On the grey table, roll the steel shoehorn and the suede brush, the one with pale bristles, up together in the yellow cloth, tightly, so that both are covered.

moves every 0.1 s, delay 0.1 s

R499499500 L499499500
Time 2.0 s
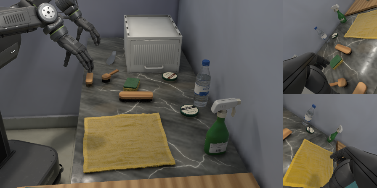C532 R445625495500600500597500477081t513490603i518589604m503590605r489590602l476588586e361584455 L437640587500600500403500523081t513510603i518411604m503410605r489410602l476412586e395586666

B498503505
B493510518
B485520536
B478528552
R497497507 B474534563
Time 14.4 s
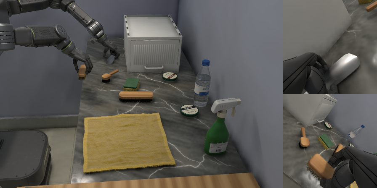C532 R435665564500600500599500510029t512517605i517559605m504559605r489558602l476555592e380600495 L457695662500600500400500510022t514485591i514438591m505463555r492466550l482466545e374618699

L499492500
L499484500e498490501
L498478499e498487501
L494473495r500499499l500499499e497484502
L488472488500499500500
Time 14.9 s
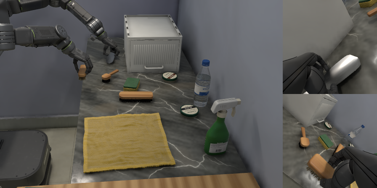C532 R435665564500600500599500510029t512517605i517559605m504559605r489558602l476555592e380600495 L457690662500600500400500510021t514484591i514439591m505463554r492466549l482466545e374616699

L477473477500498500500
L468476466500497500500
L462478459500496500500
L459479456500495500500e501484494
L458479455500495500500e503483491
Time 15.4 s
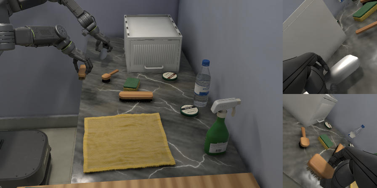C532 R435665564500600500599500510029t512517605i517559605m504559605r489558602l476555592e380600495 L446679650501600500400501506021t514484591i514438591m505463554r492465548l482465544e371609701

L458480456500495501500e506482486
L458480455500496501500
L460481458500496501500
L471486470
hold
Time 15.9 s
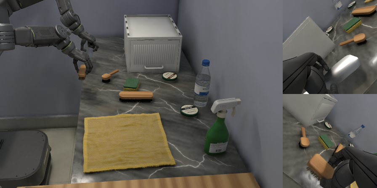C532 R435665564500600500599500510029t512517605i517559605m504559605r489558602l476555592e380600495 L430671631500600500400500499021t514484591i514438591m505463554r492465548l482465544e374602696

hold
hold
hold
hold
B501496500
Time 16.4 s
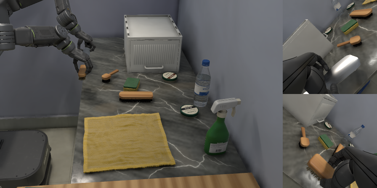C532 R435665564500600500599500510029t512517605i517559605m504559605r489558602l476555592e380600495 L428670629500600500400500498021t514484591i514438591m505463554r492465548l482465544e374600694

B502490500
B504482501
B505474502
B507467502
B508460502
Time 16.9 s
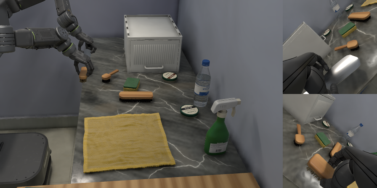C532 R437665557500600500599500511029t512517605i517559605m504559605r489558602l476555592e382600489 L430670621500600500400500498021t514484591i514438591m505463554r492465548l482465544e376600688

L499499498 B509454502
B510448502
B512443502
B513439503
B514435504
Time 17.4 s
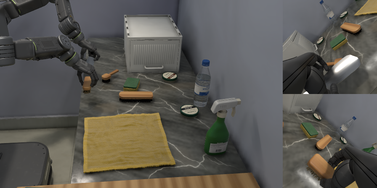C532 R446665532500600500599500511029t512517605i517559605m504559605r489558602l476555592e391600465 L438670596500600500400500497021t514484591i514438591m505463554r492465548l482465544e384600664

B514431504
B514429503
B515428503
B515427503
B515427504
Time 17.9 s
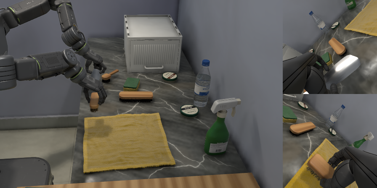C532 R459665498500600500599500513029t512517605i517559605m504559605r489558602l476555592e404600431 L450670562500600500400500496021t514484591i514438591m505463554r492465548l482465544e394600630

B515428504
Rt499523493m500495498r501498500l502498500 B515429503
B514432503
B513435503
B512440503
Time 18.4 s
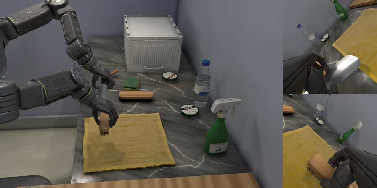C532 R472665464500600500599500514029t512517605i517559605m503559605r490558603l477556592e418600396 L462670528500600500400500495021t514484591i514438591m505463554r492465548l482465544e406600595

Ri500487497r500496499l500498499 B511444503
B510450503
B509455502
B508462502
B507469501
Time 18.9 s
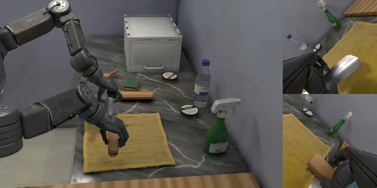C532 R481665439500600500599500515029t512517605i517559606m503559605r489558602l477556591e429600370 L471670503500600500400500494021t514484591i514438591m505463554r492465548l482465544e414600569

B505476501
B503483501
B502491501
hold
hold
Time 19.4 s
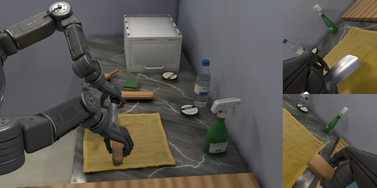C532 R485665431500600501599500515029t512517605i517559606m503559605r489558602l477556591e433600360 L475670495500600500400500493021t514484591i514438591m505463554r492465548l482465544e418600558

R499499501
hold
hold
hold
hold
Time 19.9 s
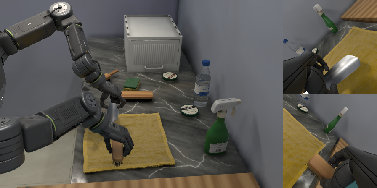C532 R485665431500600500599500515029t512517605i517559606m503559605r489558602l477556591e433600359 L475670495500600500400500494021t514484591i514438591m505463554r492465548l482465544e418600558

hold
L504508485500499500500
L510518470500497500500
L514526458500496500500
L515527456500496499500e529519453
Rt500523493m500495499r501496499l500499500 L512528461500496499500e524520457
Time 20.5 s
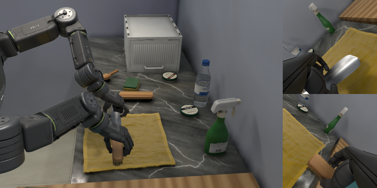C532 R485665431500600500599500515029t512517605i517559606m503559605r489558602l477556591e433600359 L479676486499600500400499490021t514484591i514438591m505463554r492465548l482465544e425604550

L509529469e518521465
L505531481499498499500e512522477
L502532491e508522485
L500527498
L499520500i500503500
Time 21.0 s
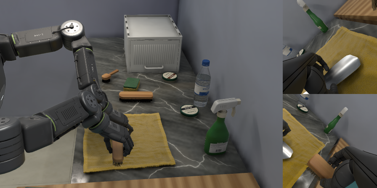C532 R485665431500600500599500515029t512517604i517559606m503559606r490558602l477556591e433600359 L483689475500600500401500487021t514484591i514438591m505463554r492465548l482465544e433612537

L498511500t500499500i500501500
Lt500501500i500499500
L499501501t500502500
Lt500503500i500498500
Lt500503500i500497500
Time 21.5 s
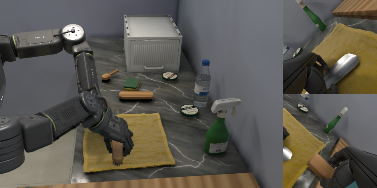C532 R485665431500600500599500515029t512517604i517559606m503559606r490558602l477556591e433600359 L482694475500600500401500487023t514485591i514437592m505463554r492465548l482465544e433616536

Lt498505501i499494500m500500501r500500501l500500501
Lt498504500m500501505r500502502l500501503
Lt499502500m500500505r500501505
Lm500500505l501502504
Lt501500500m500500504
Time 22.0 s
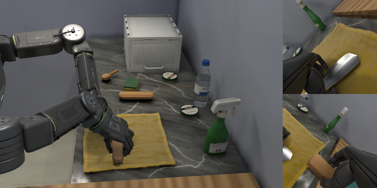C532 R485665431500600500599500515029t512517604i517559606m503559606r490558602l477556591e433600359 L482694475500600500401500487031t512490591i513431592m505463558r492467552l482466547e433616536

Lr500500502
Lm500500502l500500501
Lr500500502l500500501
hold
hold
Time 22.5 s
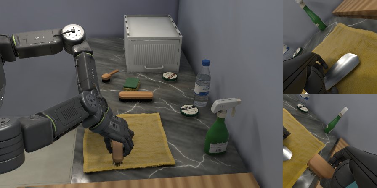C532 R485665431500600500599500515029t512517604i517559606m503559606r490558602l477556591e433600359 L483694475500600500401500487031t513490591i513431592m505464562r492466555l482467549e433616536

hold
hold
L499499501
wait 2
L499486501
L498474502
L495468506
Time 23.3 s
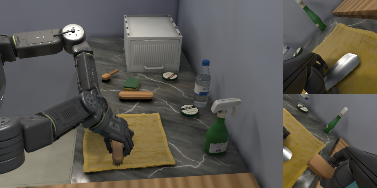C532 R485665431500600500599500515029t512517604i517559606m503559606r490558602l477556591e433600359 L483693475500600500401500487031t513490591i513431592m505464562r492466556l482467550e433615536

R498499503 L489472512e492480515
R498503517 L482480523500500499500e488483524
R498508533t501523493 L475487532e484486532
R498511545 L469493540500500498500e480491538
R498512549 L466496543
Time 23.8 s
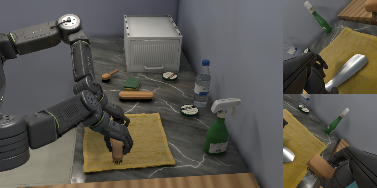C532 R485666435500600500599500515029t513518604i517559606m503559606r490558602l477556591e436599363 L477682481502600500401501487031t513490591i513431592m505464562r492466556l482467550e429608544

R498512550 L465496544501500498500
R498513549 L465497544501500498500
R498514548500499500500 L465497544501500498500
R497514548 L465498544e462500541
R497515548 L464498544500500499500e457501540
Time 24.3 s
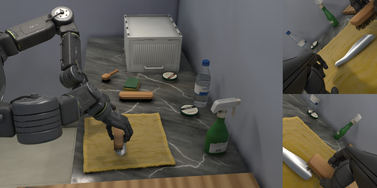C532 R484672456500600500599500515029t513518604i517559606m503559606r490558602l477556591e447600383 L463680500505600500401505487031t513490591i513431592m505464562r492466556l482467550e416606563

R497514545 L466497541500500498500
R498510531 L476498528
L487499514
R499501503
hold
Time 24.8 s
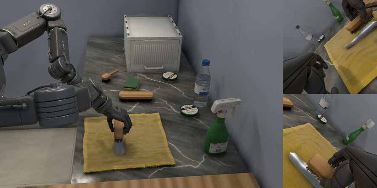C532 R482677473500600499599500516029t513518604i517559606m503559606r490558602l477556591e452604399 L451680514508600500401507487031t513490591i513431592m505464562r492466556l482467550e400607577

hold
hold
hold
Li500499502m500500501
Lt501503506i500495508m500499510r500501504l500500501
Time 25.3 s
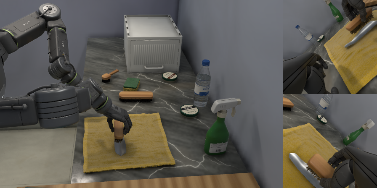C532 R482677473500600500599500516029t513518604i517559606m503559606r490558602l477556591e452604399 L450680514507600500401507487031t513490591i513431592m505464562r492466556l482467550e399607577

Lt503510511i502487512m499490527r499499521l501503510
Lt500516512i503484510m498467539r497477542l499492532
Lt499515507i504489505m499450531r497454542l495464539
Lt500509501i503496501m500464515r498446523l493447525
Rt499523493m500494498r500496499l501499500 Lt499505499i502498500m500479501r500464504l495457505
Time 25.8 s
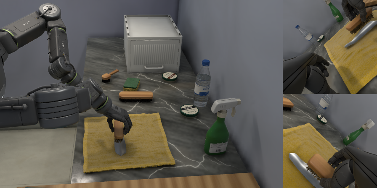C532 R482677473500600500599500516029t513518604i517559606m503559606r490558602l477556591e452604399 L451680514507600500401507487070t514506604i516413605m503434604r489447598l481460583e399607577

Lm500490499r501483498l499477494
Ll500490495
R500500500
R501509498500499500500
R502520497500497500500
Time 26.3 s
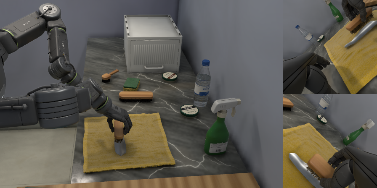C532 R483677473500600500599500516029t513518604i517559606m503559605r490558602l477556591e452604399 L451680514507600500401507487081t513511603i517412605m504410605r490410602l477413586e399607577

R502524497
R501520498t499518495i500489497m501495498r500497499l500499500
R500511499t499507499i500496499m500498500r500499500
Rt500499500i500501500m500501500r500501500l500501500
Ri500502500m500502500r500502500l500502500
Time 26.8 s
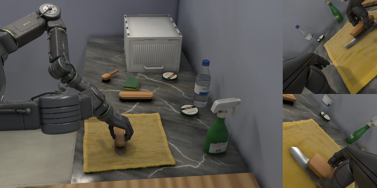C532 R484685472500600500598500518030t513517605i518559606m503559605r489558602l477556592e453609399 L451680514507600500401507487081t513511603i517412605m504410605r490410602l476412585e399607577

Rt500499500i500502500m500502500r500502500l500503500
R499500499t500499500i500502500m500503500r500503500l500503500
Rt500496500i500505500m500505500r500506500l500506500
Rt500494500i500507500m500507500r500508500l501509500
Rt500496500
